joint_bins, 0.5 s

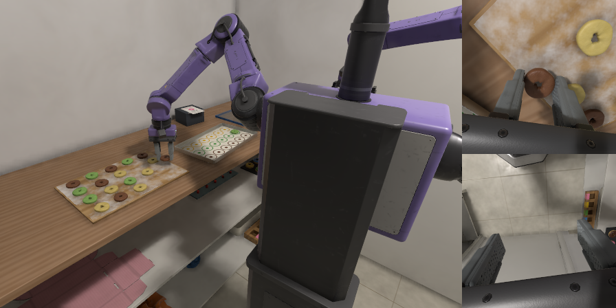R joints 144 8 69 100 116 90 -132, 354 56 267, 0 0 -100, 0 100 0, 94. L joints 140 32 -85 118 73 -52 -84, 66 621 46, 0 1 -100, -60 80 1, 38. Torso joints 692. Base. Camera -547 -98 534, 74 50 -46, 57 -82 2

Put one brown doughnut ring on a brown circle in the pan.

128 128 128 128 128 128 128 255 113 79 175 129 122 124 167 99 127 128 128 128
